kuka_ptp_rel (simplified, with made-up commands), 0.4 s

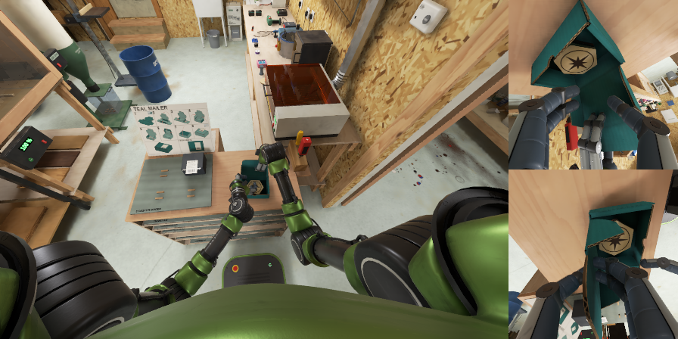R joints -14 8 104 -5 -69 -152, 569 -71 1025, 5 25 -97, -99 14 -2, 0, tips 0 -7 144, 12 6 145, -12 8 146. L joints -41 -12 109 -60 -55 -69, 496 -14 1005, 62 -37 -69, 71 64 30, 40, tips 0 29 145, 12 -28 147, -12 -28 147. Torso joints 770. Base. Camera 98 -6 1761, 53 -5 -85, -9 -100 0

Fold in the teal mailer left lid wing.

R: SET_thumb({thumb_x 0.0, thumb_y -1.9, thumb_z 2.3})
R: SET_middle({middle_x 0.0, middle_y 1.0, middle_z 1.0})
L: PTP_REL {A1 10.18, A2 -1.22, A3 4.35, A4 19.83, A5 7.20, A6 -22.20}
L: GRIP(48.7)
L: SET_thumb({thumb_x 0.0, thumb_y 3.9, thumb_z 0.0})
L: SET_index({index_x 0.0, index_y -5.5, index_z 0.0})
L: SET_middle({middle_x 0.0, middle_y -5.4, middle_z 0.0})
